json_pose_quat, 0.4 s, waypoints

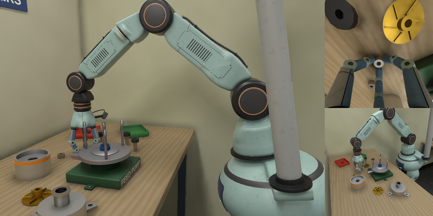R 530 22 15, 0 0 -100, -50 87 0, 26, tips 0 -20 147, 19 11 147, -18 11 147. Base. Camera 26 799 356, 25 -95 -20, -97 -26 0
{"arm": {"position": [0.530, 0.022, 0.015], "rotation": [0.001, 0.259, -0.966, 0.000], "gripper": 0.026, "thumb": [0.000, -0.020, 0.147], "index": [0.019, 0.011, 0.147], "middle": [-0.018, 0.011, 0.147]}, "base": [0.000, 0.000, 0.000]}

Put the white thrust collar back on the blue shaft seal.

{"arm": {"position": [0.530, 0.022, 0.014], "rotation": [0.002, 0.259, -0.966, 0.000], "gripper": 0.005, "thumb": [0.000, -0.016, 0.146], "index": [0.015, 0.009, 0.146], "middle": [-0.014, 0.008, 0.146]}}
